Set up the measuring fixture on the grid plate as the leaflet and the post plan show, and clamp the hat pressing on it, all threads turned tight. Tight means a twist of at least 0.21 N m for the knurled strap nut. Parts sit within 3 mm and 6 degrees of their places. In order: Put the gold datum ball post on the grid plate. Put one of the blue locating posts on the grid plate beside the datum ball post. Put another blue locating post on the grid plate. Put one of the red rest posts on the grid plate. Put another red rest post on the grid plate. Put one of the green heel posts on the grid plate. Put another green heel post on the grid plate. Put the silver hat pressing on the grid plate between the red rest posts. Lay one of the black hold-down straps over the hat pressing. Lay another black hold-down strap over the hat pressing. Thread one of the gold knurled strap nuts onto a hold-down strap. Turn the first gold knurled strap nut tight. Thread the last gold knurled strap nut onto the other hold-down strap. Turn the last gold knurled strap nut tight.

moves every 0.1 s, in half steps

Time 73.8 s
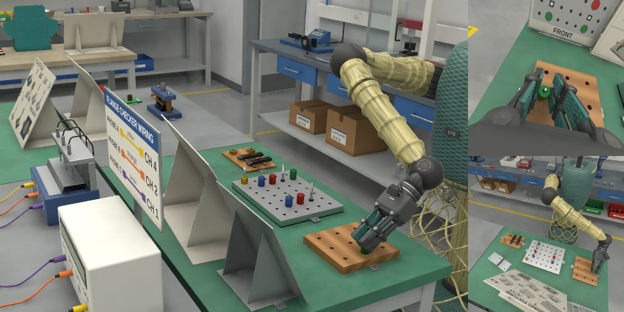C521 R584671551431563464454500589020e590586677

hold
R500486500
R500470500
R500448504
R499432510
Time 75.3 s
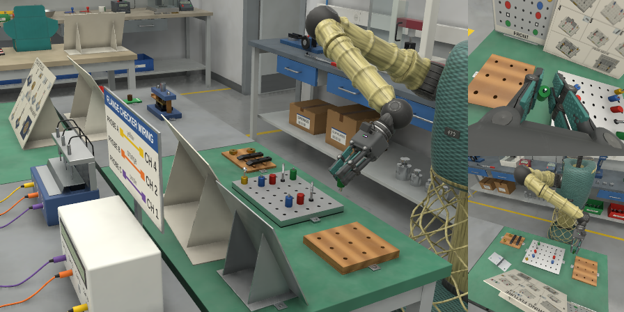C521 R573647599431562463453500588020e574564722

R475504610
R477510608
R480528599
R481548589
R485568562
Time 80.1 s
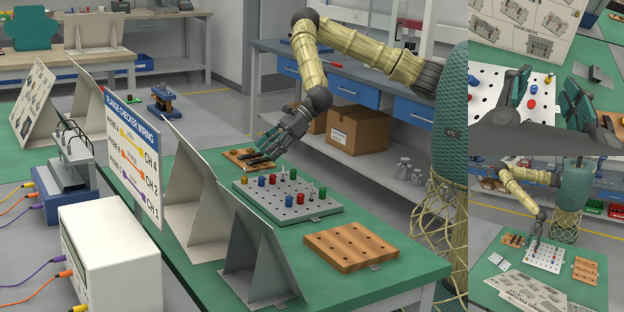C521 R524653659428563472463500593062e568573788

R412500555500508500500
R414498555500508502500
R416500554500506502500
R414500555500506500500
R412498555500506500500
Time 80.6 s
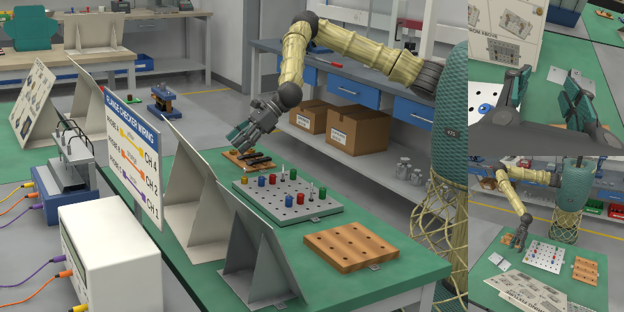C521 R500653675426563476469500595062e569577799

R412498555500506502500
R414502555498506502500
R416512552498508500500
R419526548500506500500
R434544534500504500500
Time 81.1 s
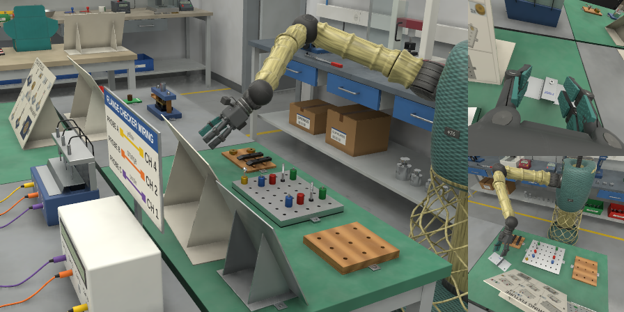C521 R476656690425563480475500597062e570581804

R454556522500504502500
R475548509
R490532499
R500514498
R502502498500500500500
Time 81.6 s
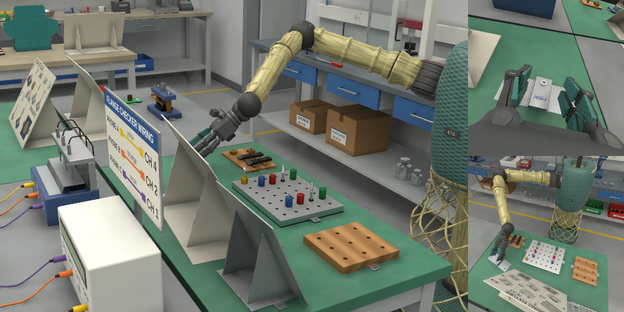C521 R469667693424563481476500597062e567586802

hold
hold
hold
R502498500
R504498500
hold
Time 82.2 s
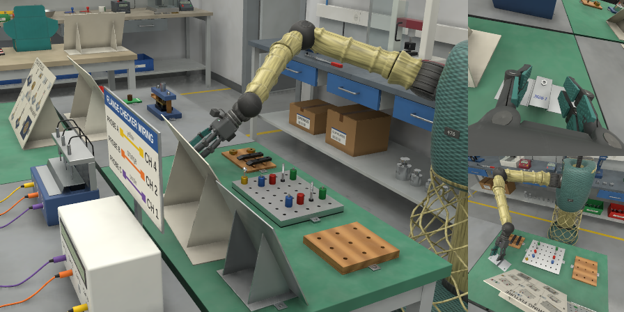C521 R469667693424563481476500597062e567586802

hold
hold
R498506498
R492518497
R485534496
R485544496
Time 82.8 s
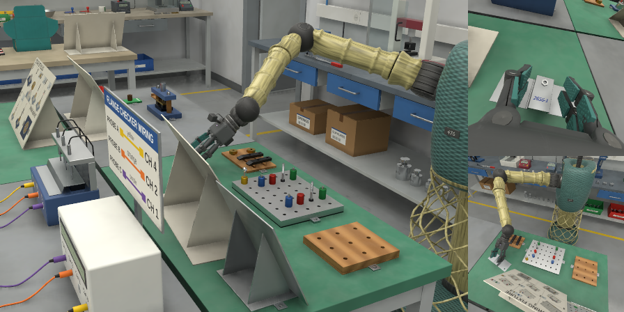C521 R467672692425563481476500597062e566588800

R490538497
R496526498
R500510498
R502502498
hold
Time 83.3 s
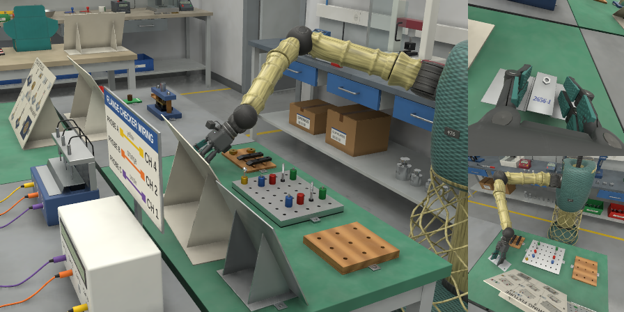C521 R466677692424563481476500597062e565591798

R502500500500500500460
R502498500500500500460
R502498500500500500460
R500498500500500500490
R500498500500500500490
R502498498500500500490
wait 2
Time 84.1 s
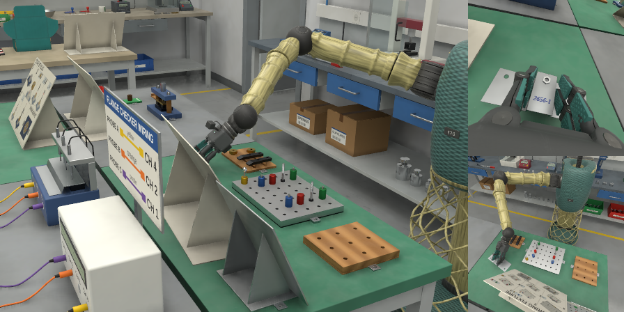C521 R466677692424563481476500597043e565591798

hold
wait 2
R500486500
R500470500
R502444500
R504420498
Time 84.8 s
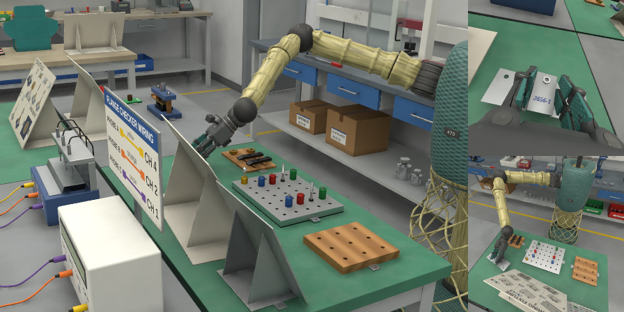C521 R466669692425563481476500597043e566588799

R509402493
R518398486500498500500e516462512
R535410472500496500500
R554428459500494502500
R570454445500494502500
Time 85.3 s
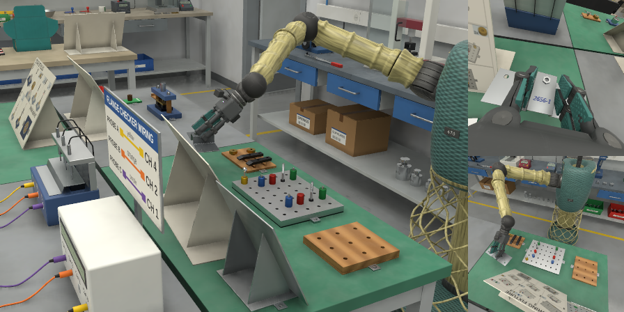C521 R475647685425563479473500596043e570578801

R579474436500492500500
R582488432500492500500
R584496431500492500500
R585498433502492500500
R585498433500490500500
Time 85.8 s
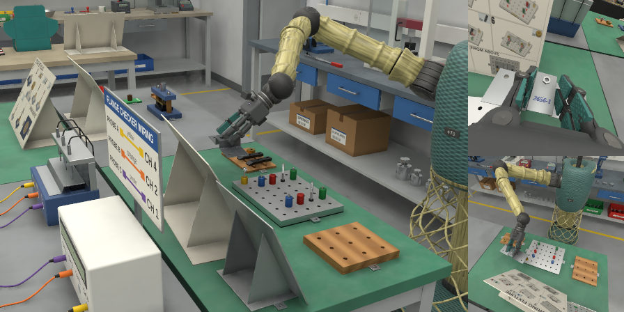C521 R497645667427563474466500594043e569572794

R585498433500490500500
R583498434500492500500
R583498434500492500500
R583498436500492500500
R583500436500492500500
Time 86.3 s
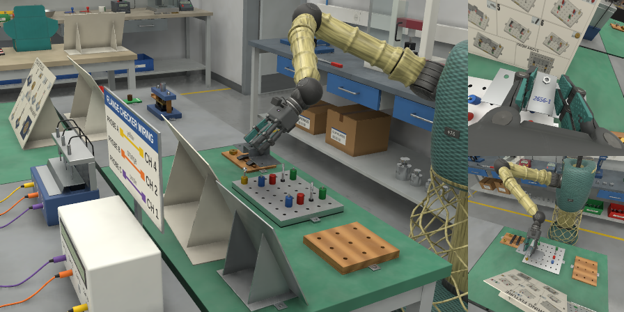C521 R519645649429562468459500591043e568568782

R581506436500492498500
R577522438500492498500
R568538447500492500500e487514445
R542550467
R518554486
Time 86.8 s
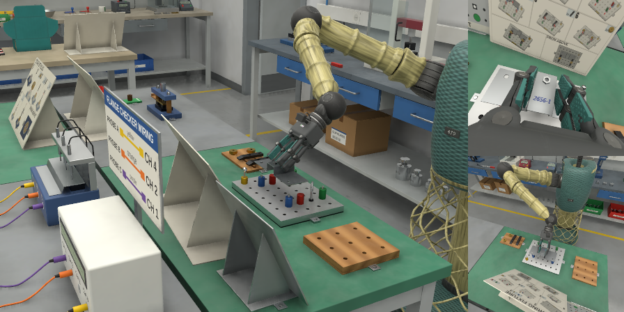C521 R535654635431563464454500589043e566569767

R506544497500498500500
R502528502
R502514502
hold
hold
hold
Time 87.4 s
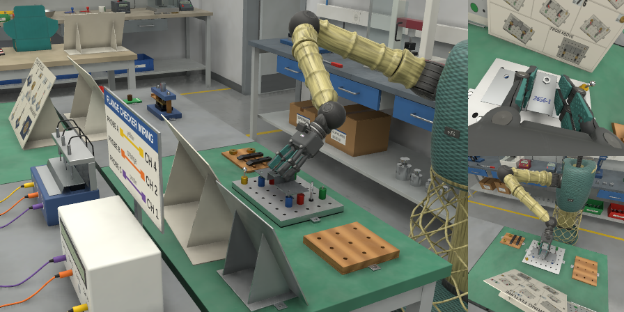C521 R536660635431563464453500588043e564573765

hold
hold
R500498500
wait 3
R502498500
R502502500
R502506500
R502508500
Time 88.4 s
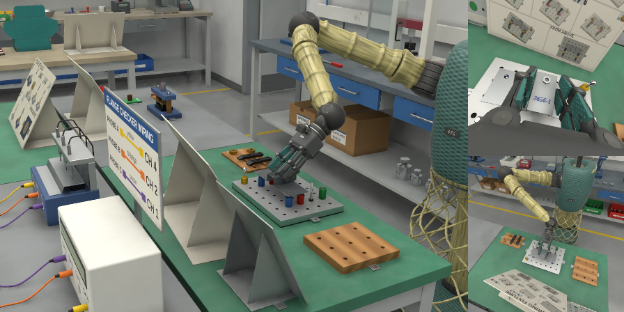C521 R536662635431563464453500588043e564573764

R502508500
R502508500
R502508500
R502508500
hold
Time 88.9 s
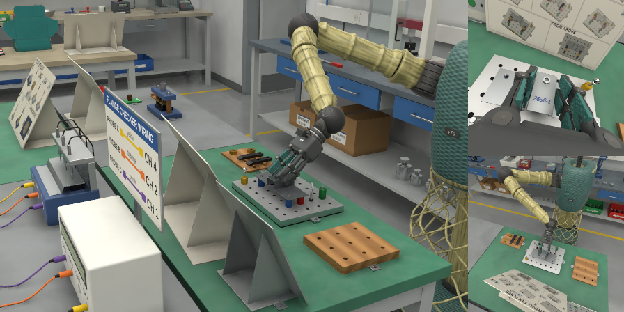C521 R536664635431563463453500588043e563575764

R502500500
hold
hold
R500500500500500500515
hold
hold
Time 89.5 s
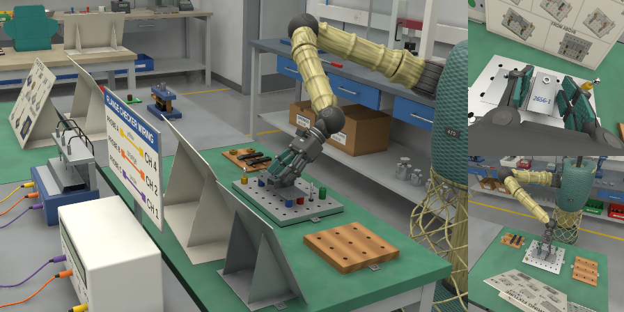C521 R536664635431563463453500588058e563575764

hold
R502492500
R502480500
R503464512
R508450531
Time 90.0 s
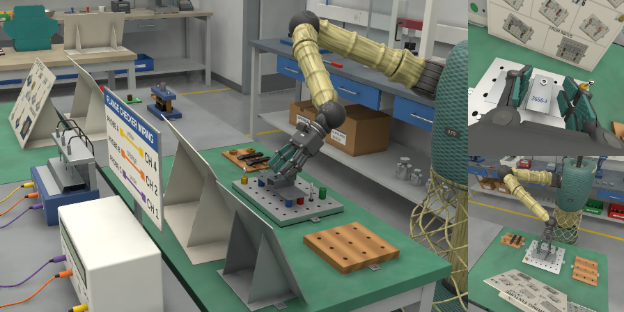C521 R536659637431563463453500588058e564573766

R503450558502498500481
R494470585502496498500
R484488603502496496500
R481496607502496496500
R481498607502496498500
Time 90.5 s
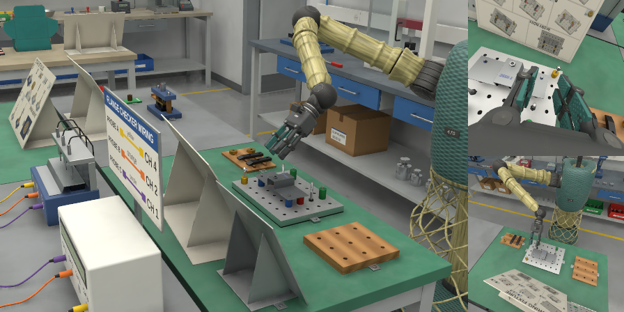C521 R533653662434565462450500587039e570571793

R482500605502496498500
R480500605502496498500
R478500605502496498500
R478504605502496498500
R480510603504496498500
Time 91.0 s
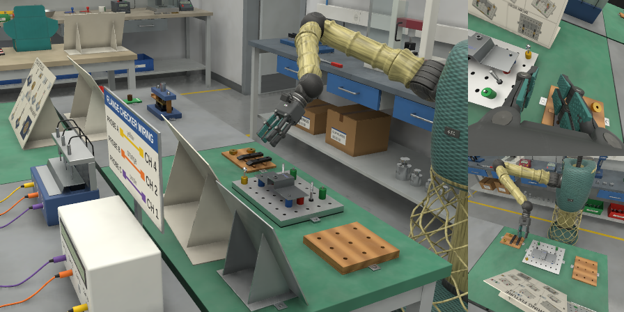C521 R528654692437567460446500584039e581581827

R479528589504498498500
R480550565502498498500
R482558538
R490544515
R496526502
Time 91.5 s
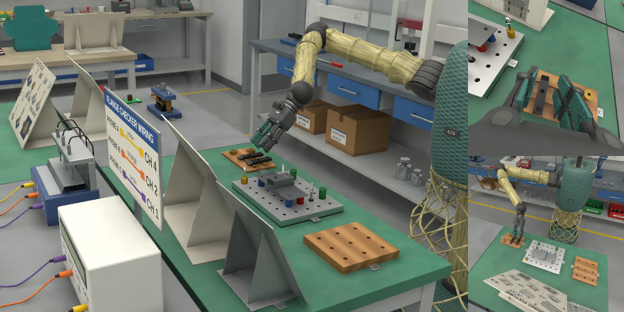C521 R524666705439568460445500584039e588593840

R500510498500500500500
hold
hold
R498506496
R493516495
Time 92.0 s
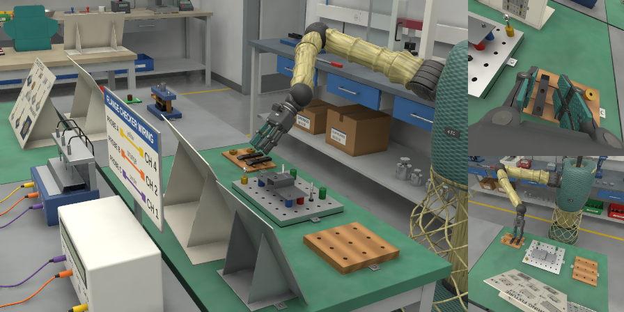C521 R523667704439568460445500584039e587593840

R491530493
R489540493
R491536495
R496524497
R500510498
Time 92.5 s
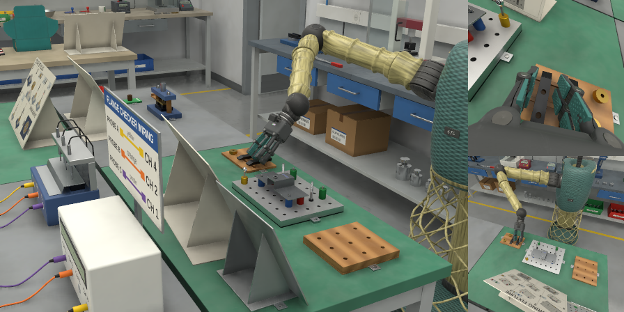C521 R521676703439568460445500584039e584594836

hold
hold
R502500500500500500461
hold
hold
hold
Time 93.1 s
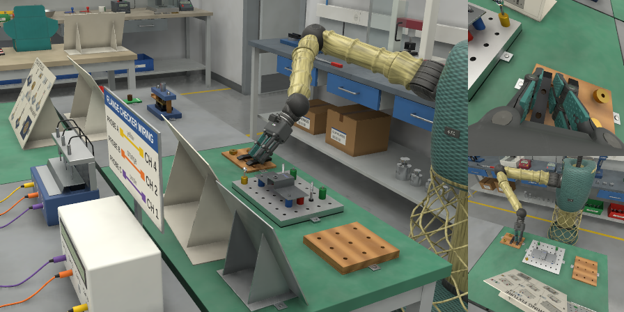C521 R521676703439568460445500584021e584594836

R502498498
hold
hold
hold
R500486500
R500468500
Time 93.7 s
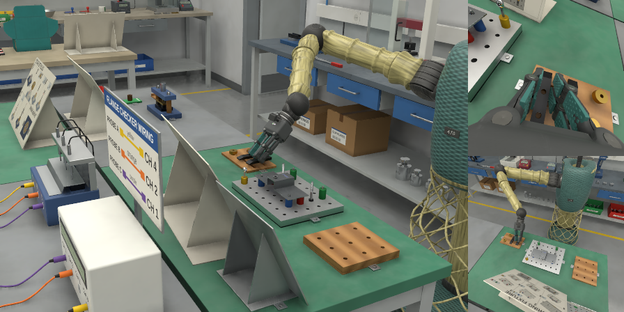C521 R521674703439568460445500584021e584594836

R502440496e511486511
R507418491
R515410474
R523412455502502500500
R532434430
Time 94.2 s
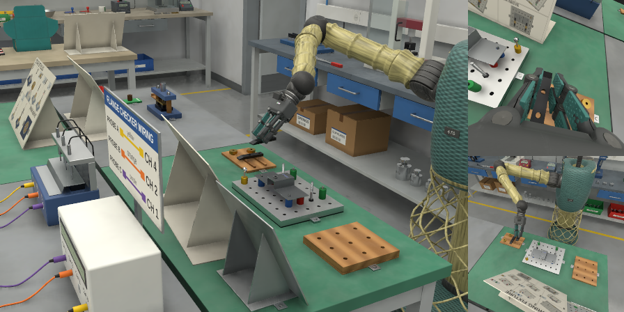C521 R524653696439568460446500584021e585585835

R542460412500504500500
R547480404
R549494403500502500500
R549500401500502500500
R549500401500504500500
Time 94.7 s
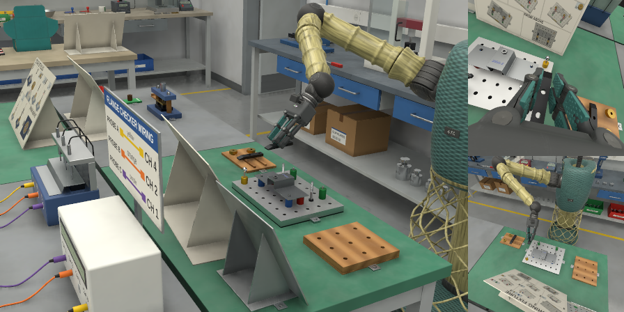C521 R537649670437568462448500586021e576570808

R549498401e472470385
R549498401500502500500e476476386
R549498403500504500500
R549500403
R549502401500502500500
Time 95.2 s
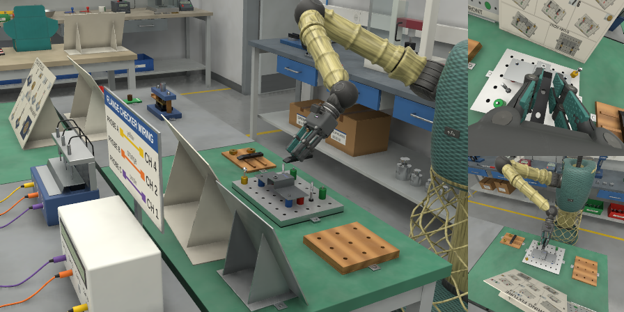C521 R550649642436568465451500587021e570562775

R547504404500502500500
R542516414498504500500
R536528429
R519532459
R508528485
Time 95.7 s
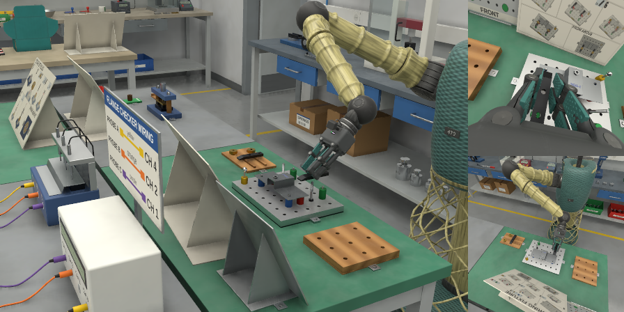C521 R558656624435568466453500588021e569563749

R502514500
R500504502
hold
hold
R502502500
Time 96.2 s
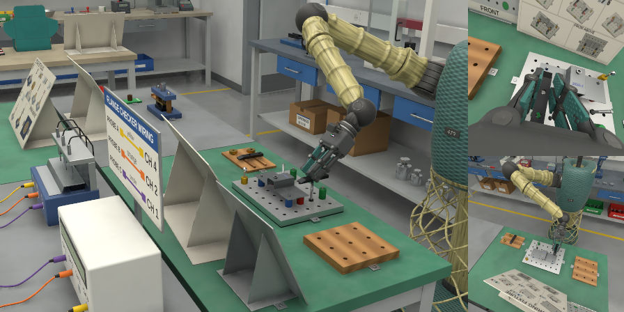C521 R558657624435568465453500588021e568564749

R502506500
R502508500
R502508500
R502508500
R500508500
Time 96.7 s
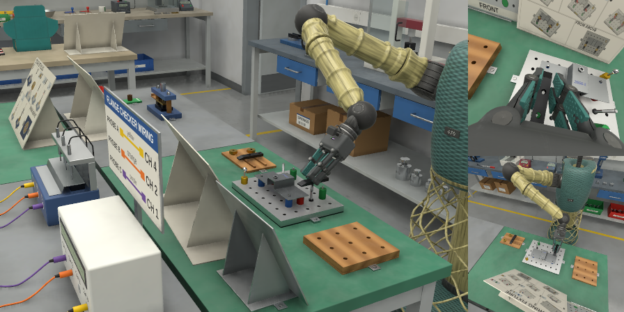C521 R558660624435568465453500588021e568565748

R500508500
R500508500
R502508500
R502508500
R500508500
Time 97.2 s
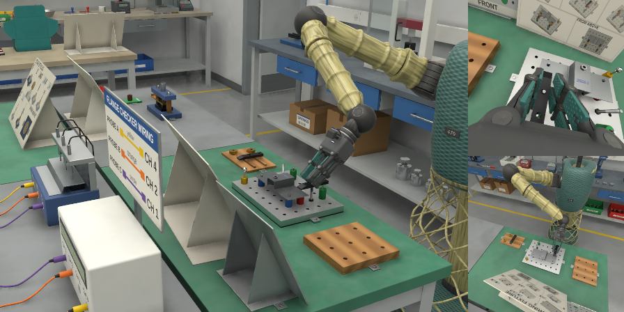C521 R558662624435568465453500588021e567566747

R500510500
R502510500
R502508500
R500508500
R500508500
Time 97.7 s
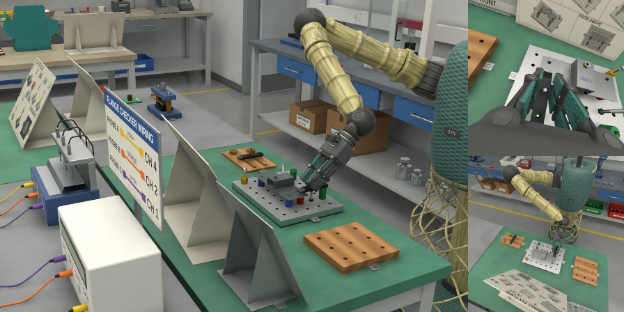C521 R558665624435568465453500588021e566568746

R500508500
R502506500
R502504500
hold
R500502500502500498500
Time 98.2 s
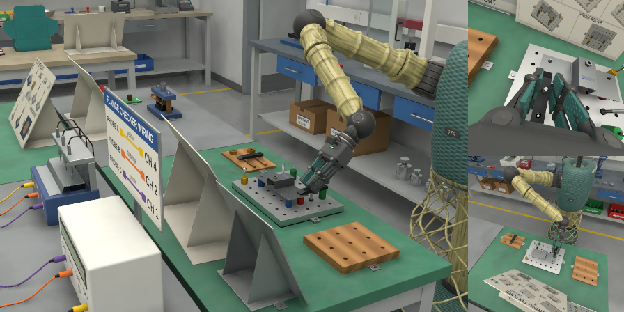C521 R558666624435568465453500588021e566569746

hold
hold
R500500500500500500500
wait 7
R500500500500500500512
hold
hold
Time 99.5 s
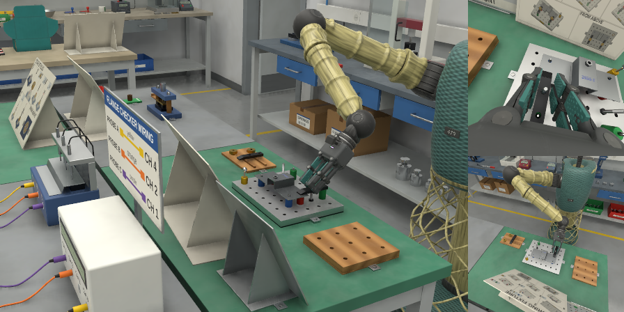C521 R558666624435568465453500588034e566569746

hold
R502496500
R502486500
R500474504
R502452516
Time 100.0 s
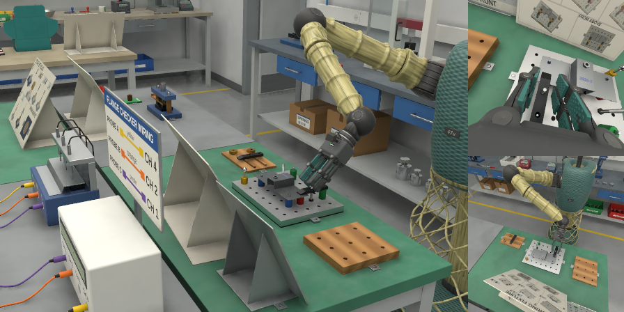C521 R558664624435568465453500588034e567567747

R500440534500502500506
R485452562
R468472586
R457490598
R455496598
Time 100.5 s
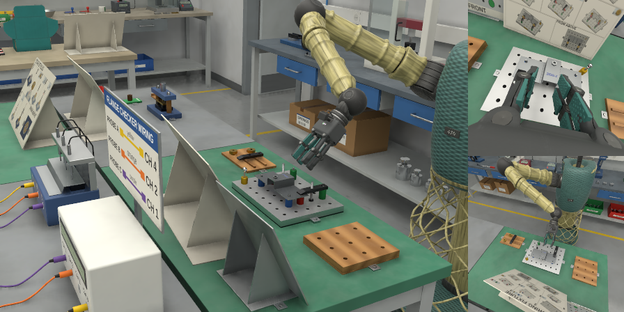C521 R553653643435568466454500589040e569563770

R457500594
R457500594
R455500596
R455500594
R455498592
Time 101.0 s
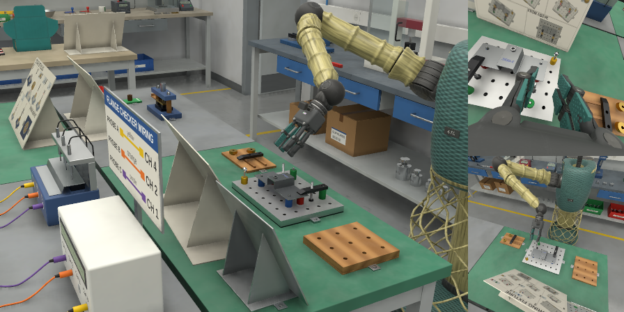C521 R540653669435568466453501589039e573569801

R457500594
R457500596500502502500
R455498596
R455498594
R455502592
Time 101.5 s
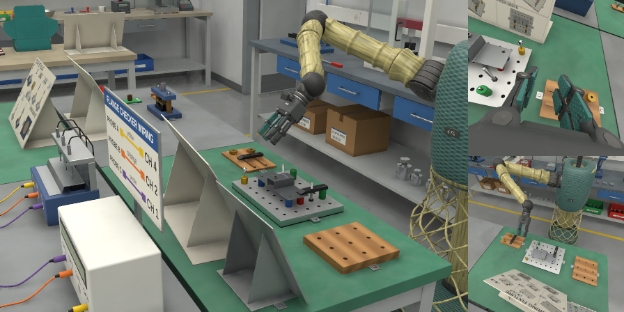C521 R528653696435568466454500589040e584581830

R455510592500502500500
R456522584
R462542565
R469556542
R482548518
